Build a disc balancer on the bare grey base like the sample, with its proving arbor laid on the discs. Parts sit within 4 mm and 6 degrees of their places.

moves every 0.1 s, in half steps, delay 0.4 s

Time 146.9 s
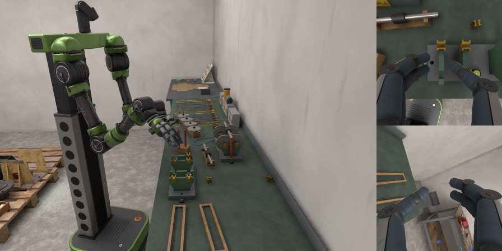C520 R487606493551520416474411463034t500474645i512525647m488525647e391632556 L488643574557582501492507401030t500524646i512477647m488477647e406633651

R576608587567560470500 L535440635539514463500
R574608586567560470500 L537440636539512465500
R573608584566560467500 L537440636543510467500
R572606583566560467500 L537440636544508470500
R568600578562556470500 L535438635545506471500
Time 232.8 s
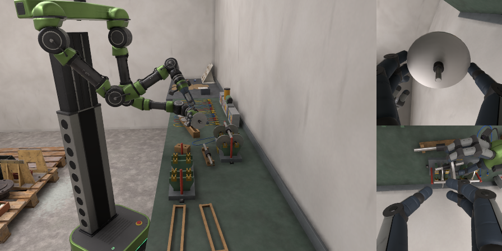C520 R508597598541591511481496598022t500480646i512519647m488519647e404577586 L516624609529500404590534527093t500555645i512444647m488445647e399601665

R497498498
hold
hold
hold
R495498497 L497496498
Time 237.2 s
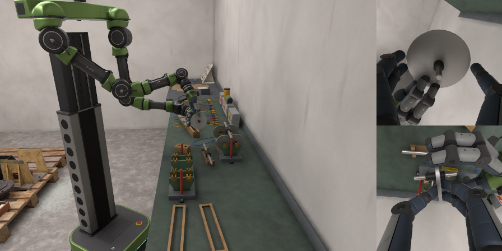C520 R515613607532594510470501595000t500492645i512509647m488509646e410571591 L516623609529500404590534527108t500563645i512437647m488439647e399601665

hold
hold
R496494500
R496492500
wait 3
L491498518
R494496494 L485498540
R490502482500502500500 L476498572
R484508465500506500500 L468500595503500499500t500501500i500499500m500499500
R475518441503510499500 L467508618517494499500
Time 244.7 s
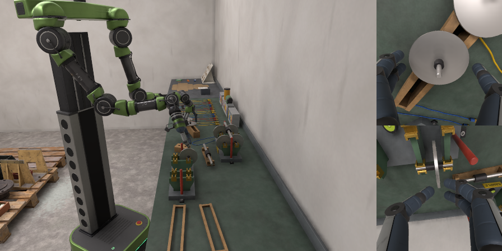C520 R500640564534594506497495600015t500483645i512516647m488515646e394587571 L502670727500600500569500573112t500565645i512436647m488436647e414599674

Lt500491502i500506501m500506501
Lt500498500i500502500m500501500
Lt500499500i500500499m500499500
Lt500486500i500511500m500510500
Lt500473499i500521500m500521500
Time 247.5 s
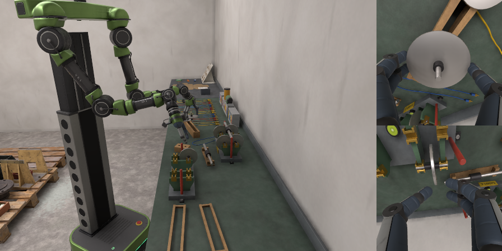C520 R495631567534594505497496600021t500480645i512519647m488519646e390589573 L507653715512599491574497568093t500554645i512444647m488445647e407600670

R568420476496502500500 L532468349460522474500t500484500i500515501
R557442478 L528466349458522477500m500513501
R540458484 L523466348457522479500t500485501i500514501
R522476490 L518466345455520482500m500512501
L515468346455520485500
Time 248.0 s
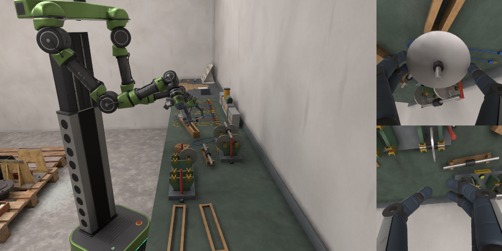C520 R503607565534594502497499600022t500480645i512519647m488519646e403580573 L515646683530589465582494557093t500554645i512444646m488445646e401601666

R499496497 L514468345454520487500t500483500i500515501m500513501
L512468344454520491500t500480500i500517501m500515501
L507468344453520493500t500479500i500518501m500516501
L505468344453520497500
L500470344453520500500
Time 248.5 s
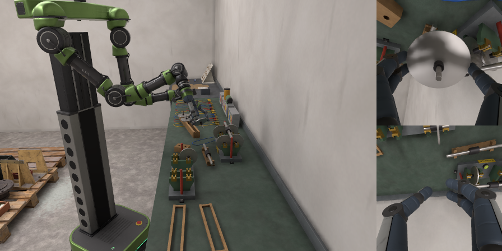C520 R511601563534594501497500600022t500480645i512519647m488519646e409575573 L520640650533569435589499545093t500555645i512444646m488445647e400601665

L499468343454518503500
L492470342455518508500
L490470342456518511500
L485470342457518514500
L484470344459516515500
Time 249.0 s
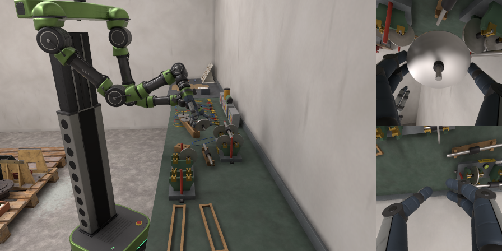C520 R511601563534594501497500600022t500480645i512519647m488519646e409575573 L522634620525545414595508532093t500555645i512444647m488445647e404600665

L481472353462514517500
L479474368468512518500
L478478396475510515500
L482482424482508510500
L489490456
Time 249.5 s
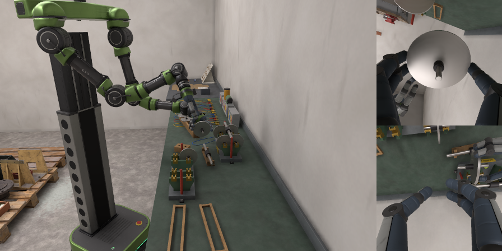C520 R511601563534594501497500600022t500480645i512519647m488519646e409576573 L519628583510514402596524513092t500555645i512444647m488446647e416599659

L493492480496502502500
hold
L496496500
hold
R497500501
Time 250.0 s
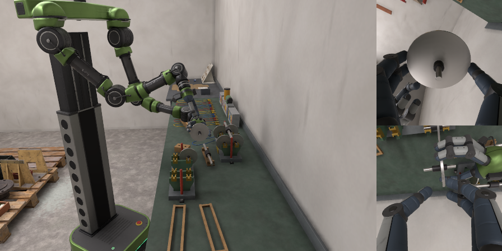C520 R511601563534594501497500600022t500480645i512519647m488519646e409576573 L516624565503500400594534503092t500555645i512444647m488446647e420597654

R499512502497498501500
R504526505496498500500
R510544506493496500500
R515556507493496500500
R516554505494498499500
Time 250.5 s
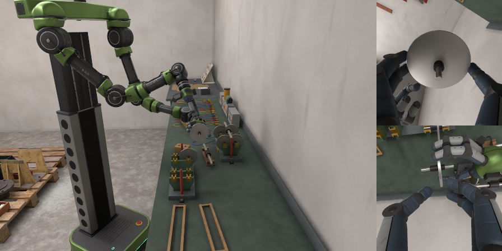C520 R511601563534594501497500600022t500480645i512519647m488519646e409576573 L516624564503500400594534503092t500555645i512444647m488446647e420597654

R512544503
R504526500
R498512499
hold
Rt500504500i500496500m500496500
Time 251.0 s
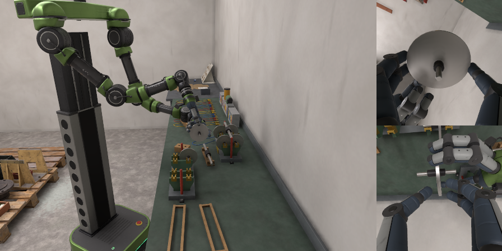C520 R514612564534594497495505600022t500480645i512519647m488519646e409575574 L516624565503500400594534503092t500555645i512444647m488446647e420597654

Ri500495500
Rt500505500i500495500m500496500
Rt500505500i500495500m500495500
Rt500505500i500495500
Rt500505500i500495500m500495500
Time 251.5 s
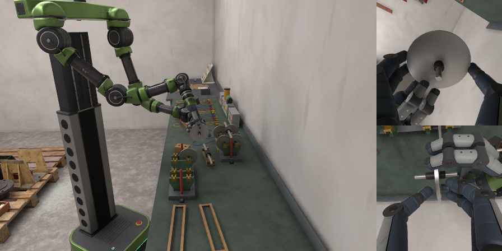C520 R515614564534594497496505600019t500482645i512517647m488517646e409575574 L516624564503500400594534503092t500555645i512444647m488446647e420597654

Rt500505500i500495500m500495500
Rt500505500i500495500m500495500
Rt500499500i500499500m500495500
Rt500506497i500495497m500496498
Rt500517491i500486493m500488494
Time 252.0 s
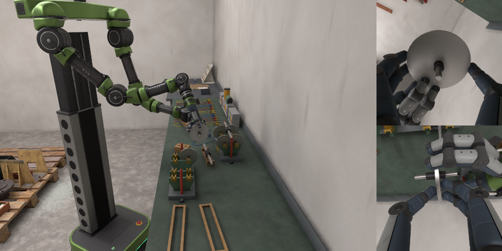C520 R515614564534594497496505600005t500489645i512510647m488511646e409575574 L516624565503500400594534503092t500555645i512444647m488446647e420597654

Rt500527484i500480489m500482490
Rt500528483i500478489m500480489 Lt500484500i500513500m500512500
Rt500526484 Lt500495500i500504500m500504500
Lt500501500i500499500m500499500
Rm500480489 Lt500502500i500498500m500498500
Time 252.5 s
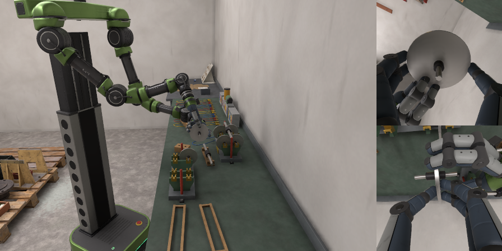C520 R515614564534594497496505600000t500491645i512508646m488508646e409575574 L516624564503500400594534503092t500555645i512444647m488446647e420597654

Lt500503500i500497500m500497500
Lt500504500i500496500m500496500
Lt500507500i500494500m500494500
Li500496500m500495500
hold
hold
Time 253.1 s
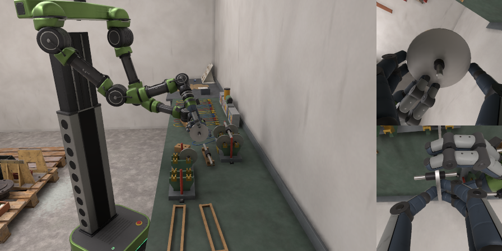C520 R515614564534594497496505600000t500491644i512508646m488508646e409575574 L516624564503500400594534503097t500557645i512442646m488444647e420597654

Lm500499500
hold
hold
hold
hold
R496492500
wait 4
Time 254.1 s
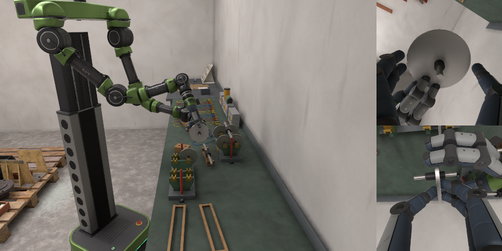C520 R515614564534594497496505600000t500491644i512508646m488508646e409575574 L516624565503500400594534503110t500564645i512437646m488437647e420597654

L496498519
R494496494 L496498542
R489502479 L494498573
R482510459503500499500 L494498599498498503500t500501500i500499500m500499500
R474520431504500500500 L495504621488490521500
R466528405507500500500 L496510635476478539500
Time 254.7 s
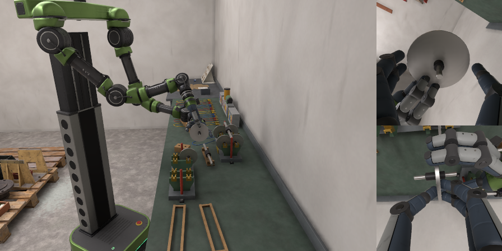C520 R515614564534594497496505600000t500491644i512508646m488508646e409575574 L516624566503500400594534503110t500564645i512437646m488437647e420597655

R458538384 L498518643462466559500
R456540376507502500500 L498520648455458571500
R455542373507502500500 L494524650448454576500
R456544376507502500500 L491524651445450577500
R460550388505500499500 L489524650441446574500
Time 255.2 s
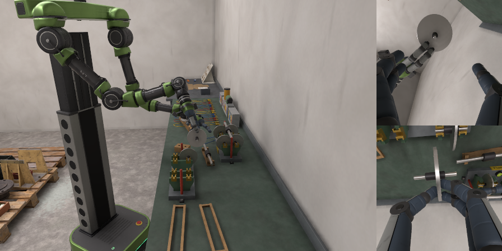C520 R511618552534594500496502600000t500491644i512508646m488508646e406578570 L516625589511493401588548506112t500565645i512436646m488436647e413599661

R466560409505500499500 L489522650439444571500
R478566443 L487520651438442568500
R488570474 L487520651436442564500
R495564492t500525486i500478488m500479489 L485522650435440561500
R497554501 L485522650433438558500
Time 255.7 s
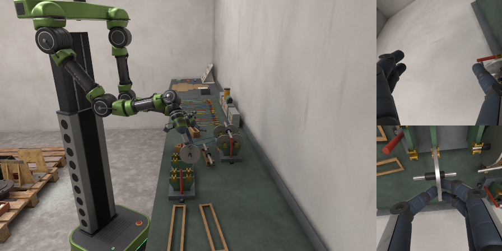C520 R502628527534594504496497600000t500491644i512508646m488508646e398584559 L516630621553476419546589504112t500565645i512436646m488436647e398601665

R497534501 L482520647433436553500
L480518646432434550500
L477518647435432547500
L477518647434432544500
L476518649434430540500
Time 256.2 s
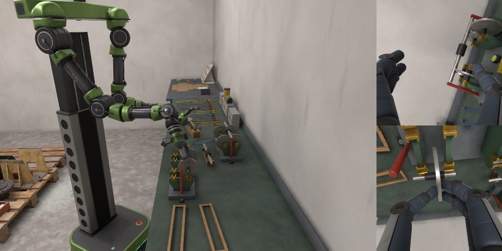C520 R500644521534594506496495600000t500491644i512508646m488508646e396585556 L515635657593484467504594466112t500565645i512436646m488436647e383600661

L476518649432430536500
L474518648431428533500
L472518649430428531500
L470518648431426529500
L467518648432424527500
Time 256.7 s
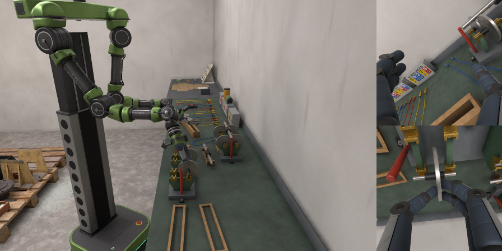C520 R500644521535594505496496600000t500491644i512508646m488508646e396585556 L511640687599509512502571430112t500565645i512436646m488436647e380599657

L464518649432422524500
L463518648430420523500
L460518649429418521500
L460518649428416520500
L458518648429416518500
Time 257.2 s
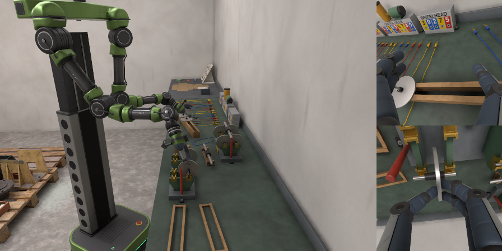C520 R500644521535594505496496600000t500491644i512508646m488508646e396585556 L505645722572549548538530412112t500565645i512436646m488436647e390600659

L456518644429416518500
L454516638428418520500
L454516631428418520500
L456512616432426520500
L460510597439434520500
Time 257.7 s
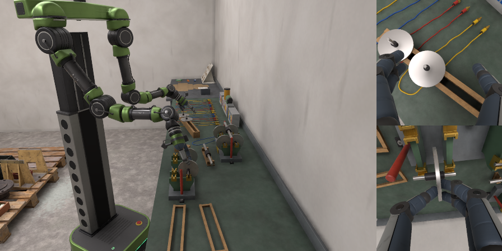C520 R500644521535594505496496600000t500491644i512508646m488508646e396585556 L497651754533583545582499442112t500565645i512436646m488436647e406600675

L467506574451448515500
L475504553463462511500
L484502527480478507500
L490498513491490504500
hold
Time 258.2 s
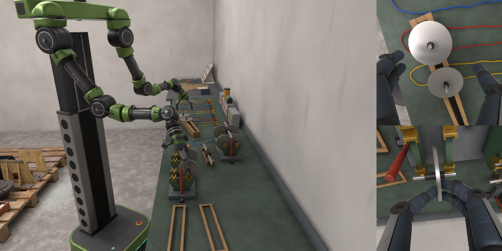C520 R500644522535594505496496600000t500491644i512508646m488508646e396585556 L489654776505599512599496489112t500565645i512436646m488436647e419593697

R497496498
hold
L498498499
R497498501
R499500502503500499500
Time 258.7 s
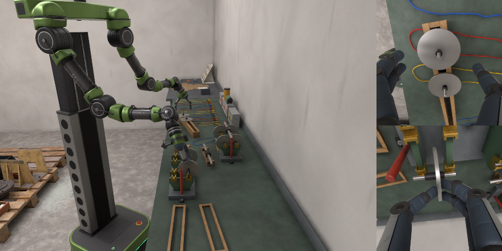C520 R500644521535594505496496600000t500491644i512508646m488508646e396585556 L486655781500600500600500503112t500565645i512436646m488436647e423586708

R499504502
R498504499
R498508499
R497508498t500524487i500477488m500478488
R496506500
hold
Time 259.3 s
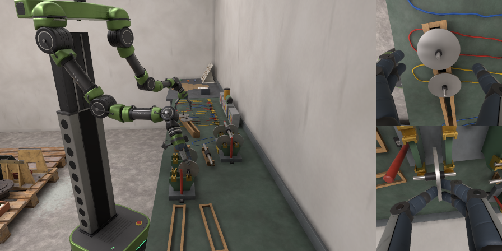C520 R501645522535594506496495600000t500491644i512508646m488508646e396585555 L486655781500600500600500503112t500565645i512436646m488436647e423586707

hold
hold
hold
hold
hold
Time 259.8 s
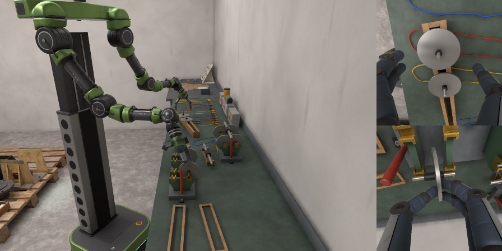C520 R501647522535594506496495600000t500491644i512508646m488508646e397584555 L486655781500600500600500503112t500565645i512436646m488436647e423586707

R497502498
R497504498
hold
hold
R497512498
R497518498t500518491i500482491m500483491
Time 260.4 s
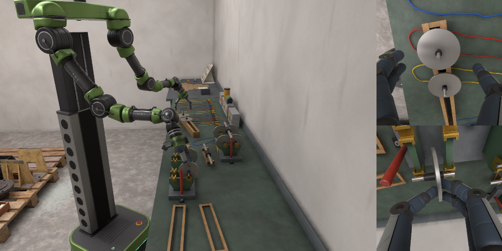C520 R501647522535594506496495600000t500492644i512508646m488508646e397584555 L486655781500600500600500503112t500565645i512436646m488436647e423586707

R497520498t500506497i500494497m500494497
Rt500499500i500501500m500499500
Rt500497501i500502500m500501500
Rt500496501i500502500m500502500
Rt500495500i500503499m500503499
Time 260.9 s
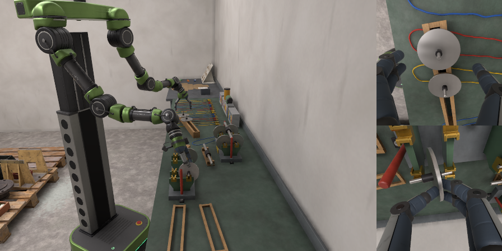C520 R501648522535593506496495600000t500492644i512508646m488510646e397584555 L486655781500600500600500503112t500565645i512436646m488436647e423586707

Rt500494501i500505500m500503500
Rt500496501i500504500m500503500
hold
Rt500499500m500501500
Rt500499500
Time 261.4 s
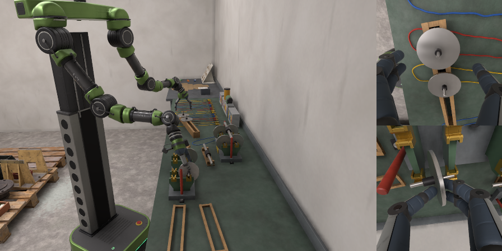C520 R501650521535594506496494600008t500487644i512512646m488513646e397584555 L487655781500600500600500503112t500565645i512436646m488436647e423586707

hold
hold
hold
hold
hold
hold
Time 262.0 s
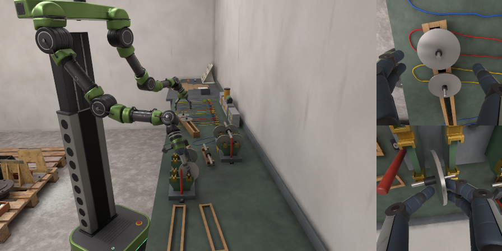C520 R501650522535594506496494600014t500484645i512515647m488515647e397584555 L486655781500600500600500503112t500565645i512436646m488436647e423586707

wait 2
R496494502491500499500
R497492505482500499500
R495490509473502498500
R495490509471502499500
R495490509471504499500
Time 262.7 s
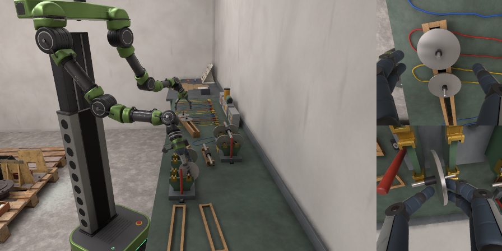C520 R501650522535594506496495600015t500483645i512515647m488516647e397584555 L486655781500600500600500503112t500565645i512436646m488436647e423586707

R496492507473502498500
R495494504482502499500
hold
hold
Rt500504500i500496500m500496500
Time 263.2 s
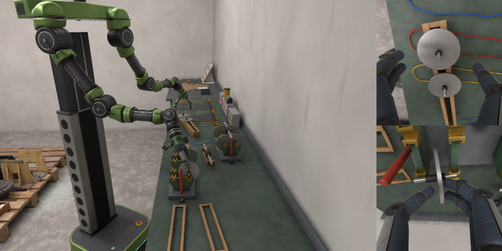C520 R500648523535593490497511599015t500483645i512515647m488516647e396586559 L486655781500600500600500503112t500565645i512436646m488436647e423586707

Ri500495500m500495500
Rt500505500i500495500m500495500
Rt500505500i500495500m500495500
Rt500505500i500495500m500495500
Rt500505500i500495500m500495500
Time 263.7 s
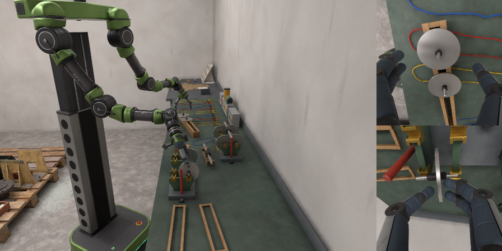C520 R500648523535592483498519598014t500484645i512515647m488515647e395586561 L486655781500600500600500503112t500565645i512436646m488436647e423586707

Rt500505498i500495498m500495498
Rt500515491i500487493m500487493
Rt500525485i500480489m500480489
R498498499498500499500t500526483i500478488m500479488
Rt500526484m500479489
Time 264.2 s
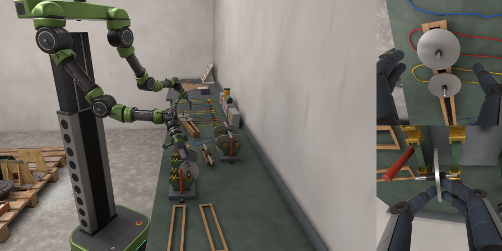C520 R500647523535592483498519598003t500490646i512510647m488510647e395586561 L486655781500600500600500503112t500565645i512436646m488436647e423586707

R497492498503500499500
R497486498507500500500
R498484496512500500500
R499484495512500500500
R497486493513500501500
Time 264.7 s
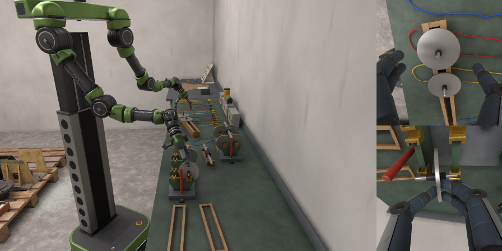C520 R500648523535592482498520598000t500492644i512508646m488508646e395586561 L486655781500600500600500503112t500565645i512436646m488436647e423586707

R497488493513498501500
R496484495514498499500
R497484493514498499500
R497486493514500499500
R496490495512500500500
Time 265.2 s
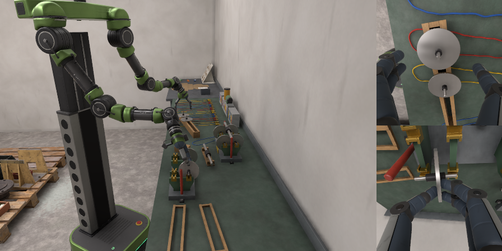C520 R500646523535593489498512599000t500492644i512508646m488508646e395586560 L486655781500600500600500503112t500565645i512436646m488436647e423586707

R498492496507500500500
hold
hold
hold
R496498500505498499500
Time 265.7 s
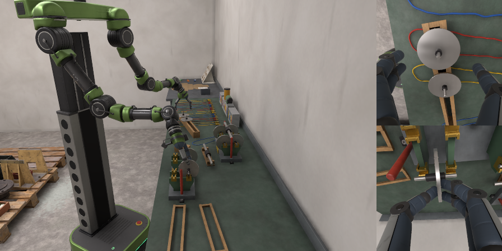C520 R500644522535594499498502600000t500492644i512508646m488508646e395585557 L486655781500600500600500503112t500565645i512436646m488436647e423586707

R496502500510496499500
R497506498
R497506498
R497504498502500501500
hold
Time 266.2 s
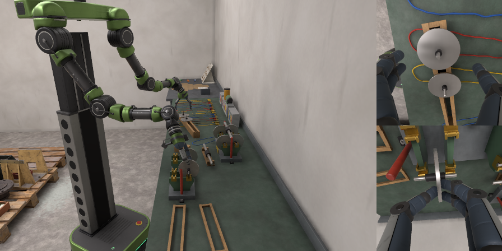C520 R500644522535594503497498600000t500492644i512508646m488508646e395585556 L486655781500600500600500503112t500565645i512436646m488436647e423586707

hold
hold
R497496501
hold
R496498502
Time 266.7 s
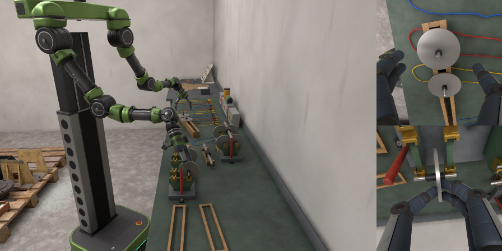C520 R500646522535594505496496600000t500492644i512508646m488508646e396585556 L486655781500600500600500503112t500565645i512436646m488436647e423586707

R497500501
R496504500
R496506500t500525485i500478488
R496504500
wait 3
R497502498
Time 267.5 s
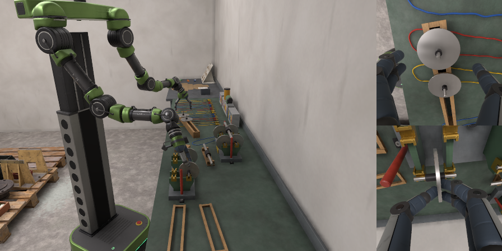C520 R500647522535594505496496600000t500492644i512508646m488508646e396585556 L486655781500600500600500503112t500565645i512436646m488436647e423586707

R497510498t500519490i500483492m500483492
R497510498t500507497i500494498m500494498
Rt500499500i500501500m500501500
R496500500t500498500i500502500m500502500
Rt500497500i500503500m500503500
Rt500496500i500504500m500504500
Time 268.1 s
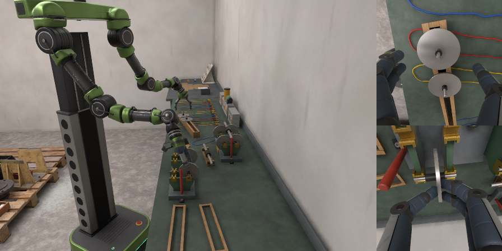C520 R500649522535594505496496600000t500491644i512508646m488508646e396585556 L486655781500600500600500503112t500565645i512436646m488436647e423586707

Rt500495500i500505500m500505500
hold
Rt500498501
hold
hold
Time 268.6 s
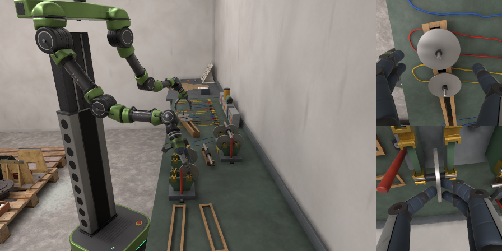C520 R500649522535594505496496600007t500487645i512512647m488512647e397584556 L486655781500600500600500503112t500565645i512436646m488436647e423586707

hold
R498480499 L497516498
R498462499 L497536498
R498448499 L498558496
R496450500 L497568498501500498500
R496464500 L497564498
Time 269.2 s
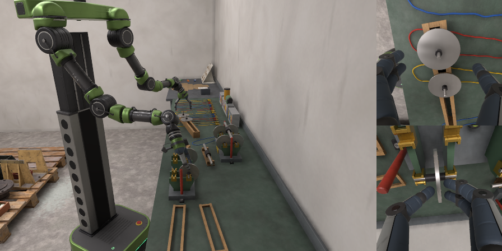C520 R500649522535594505496496600014t500484646i512516647m488515647e396585556 L486655781500600500600500503112t500565645i512436646m488436647e423586707

L497552498
L498530499
hold
R498498499
Lt500495500i500505500m500504500
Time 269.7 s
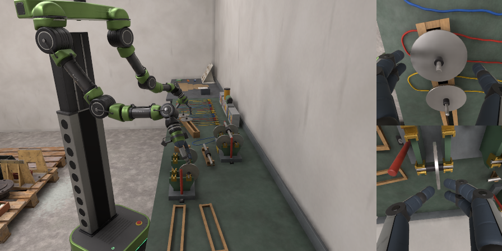C520 R500641522535594505496496600014t500484646i512516647m488515647e396585556 L486668781501600500600499503112t500565645i512436646m488436647e425584710

Lt500488500i500511500m500511500
Lt500491502i500507501m500506501
Lt500497500i500503500m500501500
Lt500498500i500503500m500501500
Lt500484500i500513501m500512500
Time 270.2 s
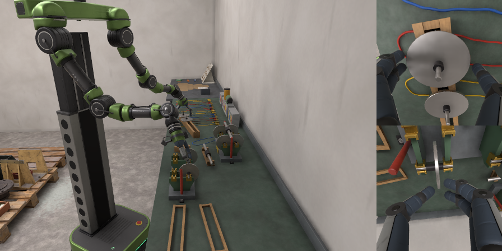C520 R500641522535594505496496600014t500484646i512516647m488515647e396585556 L486670780501600500600499503107t500563645i512438646m488438647e426584711

Lt500471498i500522500m500522500
Lt500465497i500528500m500526500
L496494500t500468497i500526500m500524500
L496480500t500471498m500523500
L496462500t500475499i500522500m500520500
L498438499t500478499i500520500m500518500
L498422499t500479499i500519500m500517500
L498420499t500481500m500516501
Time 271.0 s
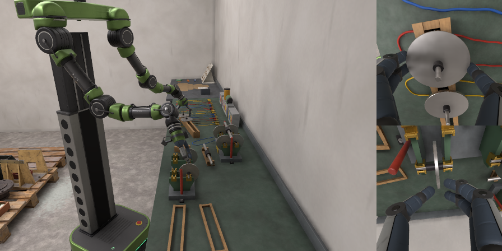C520 R500641522535594505496496600014t500484646i512516647m488515647e396585556 L486670780500600500600500503092t500554645i512444646m488445647e426584711

L497434498t500481500i500517501m500515501
L497458498t500482500m500514500
hold
hold
hold
